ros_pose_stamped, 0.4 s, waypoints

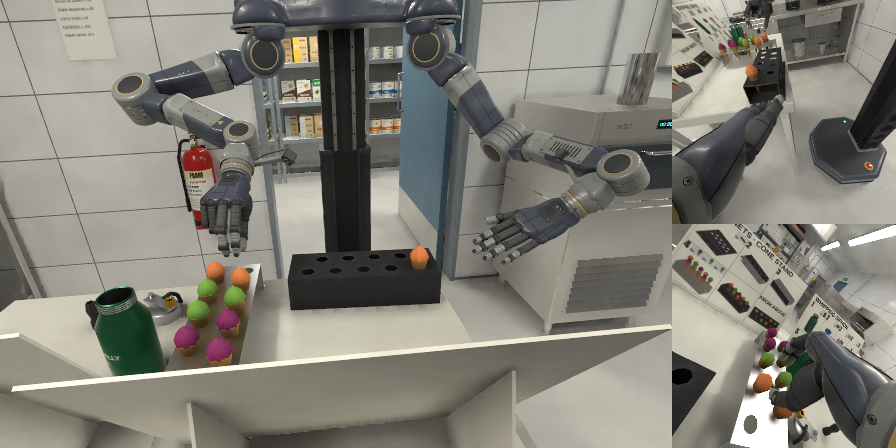R 472 -246 142, 36 -3 -93, 93 -8 36, 48, tips 15 15 124, 24 78 126, 6 78 125, -10 40 66, -21 39 60. L 383 319 57, -44 -14 -89, -25 97 -3, 28, tips 55 -104 74, 27 -141 101, 5 -154 102, -17 -145 97, -40 -123 85. Base. Camera 1067 -94 434, -91 4 -40, 7 100 -4
right_pose: {position: {x: 0.4723, y: -0.2460, z: 0.1421}, orientation: {x: 0.726, y: 0.663, z: 0.123, w: 0.136}}
right_gripper: {position: 0.0478}
right_thumb: {thumb_x: 0.0150, thumb_y: 0.0153, thumb_z: 0.1241}
right_index: {index_x: 0.0238, index_y: 0.0782, index_z: 0.1256}
right_middle: {middle_x: 0.0061, middle_y: 0.0781, middle_z: 0.1251}
right_ring: {ring_x: -0.0100, ring_y: 0.0400, ring_z: 0.0661}
right_little: {little_x: -0.0211, little_y: 0.0394, little_z: 0.0596}
left_pose: {position: {x: 0.3833, y: 0.3194, z: 0.0567}, orientation: {x: 0.118, y: -0.964, z: 0.045, w: 0.235}}
left_gripper: {position: 0.0283}
left_thumb: {thumb_x: 0.0551, thumb_y: -0.1038, thumb_z: 0.0745}
left_index: {index_x: 0.0266, index_y: -0.1406, index_z: 0.1006}
left_middle: {middle_x: 0.0045, middle_y: -0.1535, middle_z: 0.1018}
left_ring: {ring_x: -0.0175, ring_y: -0.1447, ring_z: 0.0970}
left_little: {little_x: -0.0403, little_y: -0.1231, little_z: 0.0849}
base: {forward: 0.0000, left: 0.0000, turn_left: 0.000}

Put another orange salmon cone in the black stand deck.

right_pose: {position: {x: 0.4828, y: -0.2463, z: 0.0914}, orientation: {x: 0.726, y: 0.663, z: 0.123, w: 0.136}}
right_gripper: {position: 0.0481}
right_thumb: {thumb_x: 0.0151, thumb_y: 0.0157, thumb_z: 0.1241}
right_middle: {middle_x: 0.0060, middle_y: 0.0781, middle_z: 0.1251}
right_ring: {ring_x: -0.0100, ring_y: 0.0401, ring_z: 0.0663}
right_little: {little_x: -0.0208, little_y: 0.0394, little_z: 0.0596}
left_pose: {position: {x: 0.3833, y: 0.3191, z: 0.0568}, orientation: {x: 0.118, y: -0.964, z: 0.046, w: 0.235}}
left_index: {index_x: 0.0270, index_y: -0.1434, index_z: 0.0969}
left_middle: {middle_x: 0.0048, middle_y: -0.1529, middle_z: 0.1021}
left_ring: {ring_x: -0.0175, ring_y: -0.1450, ring_z: 0.0968}
left_little: {little_x: -0.0403, little_y: -0.1231, little_z: 0.0848}
base: {forward: 0.0001, left: 0.0000, turn_left: 0.000}
